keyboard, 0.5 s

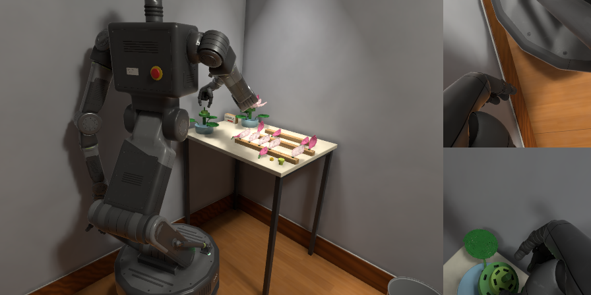R -87 333 1514, -11 99 -13, -81 -1 59, 28, tips 15 17 124, 15 76 125, 7 44 74, -10 40 66, -22 40 59. L -565 841 1034, -34 73 -59, -24 -67 -70, 96, tips 15 12 123, 21 -106 124, 4 -106 125, -13 -107 122, -28 -104 102. Base. Camera 1256, 1 36 93, 100 -3 0

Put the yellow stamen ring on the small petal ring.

R> d63 r26 s44 x12 thumb 0 4 0 index 1 -5 0
